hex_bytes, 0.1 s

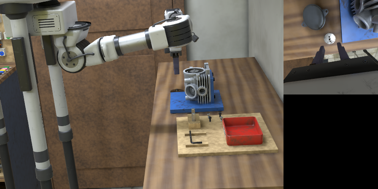R 101 557 1909, 0 100 0, -2 0 -100, 41. Base. Camera 657, -3 32 95, 100 8 0

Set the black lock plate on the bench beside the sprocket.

8348956D280280174A907800800800
